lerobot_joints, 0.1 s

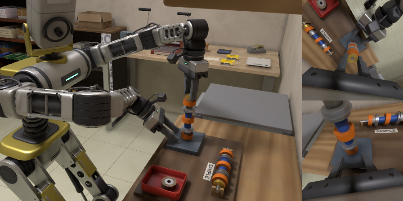R joints 99 12 -108 111 -141 75 101, 484 42 45, 76 16 -63, 21 -98 0, 54. L joints 111 9 -90 56 -74 104 -91, 522 49 202, 0 0 -100, -64 77 0, 29. Torso joints 332. Base. Camera 648 -786 554, -27 87 -41, 95 31 2
{"right_j1.pos": 98.6, "right_j2.pos": 12.0, "right_j3.pos": -107.9, "right_j4.pos": 111.2, "right_j5.pos": -141.0, "right_j6.pos": 75.4, "right_j7.pos": 101.5, "right_grip.pos": 49, "left_j1.pos": 111.2, "left_j2.pos": 8.6, "left_j3.pos": -90.0, "left_j4.pos": 55.6, "left_j5.pos": -74.0, "left_j6.pos": 104.2, "left_j7.pos": -91.3, "left_grip.pos": 26, "t1.pos": 332.1, "forward.pos": 0.0, "left.pos": 0.0, "turn_left.pos": 0.0}

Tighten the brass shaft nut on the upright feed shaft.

{"right_j1.pos": 97.9, "right_j2.pos": 11.9, "right_j3.pos": -108.4, "right_j4.pos": 110.5, "right_j5.pos": -140.5, "right_j6.pos": 74.7, "right_j7.pos": 101.1, "right_grip.pos": 49, "left_j1.pos": 110.3, "left_j2.pos": 8.6, "left_j3.pos": -88.6, "left_j4.pos": 55.4, "left_j5.pos": -75.7, "left_j6.pos": 104.8, "left_j7.pos": -118.9, "left_grip.pos": 17, "t1.pos": 333.0, "forward.pos": -0.1, "left.pos": 0.0, "turn_left.pos": 0.0}
